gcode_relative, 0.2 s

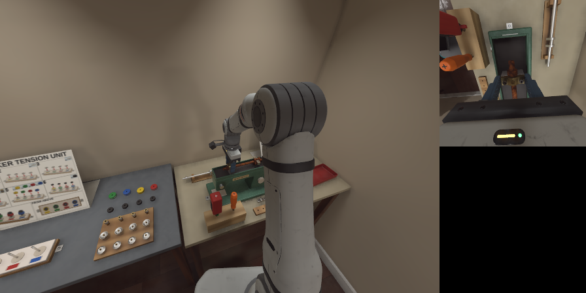R 555 73 218, 1 0 -100, 96 28 1, 50. Base. Camera 10 147 767, 79 -3 -62, -4 -100 0

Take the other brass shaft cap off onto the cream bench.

G91 G1 X0.0 Y0.0 Z0.0 A0.0 B0.0 C0.0 S36.9
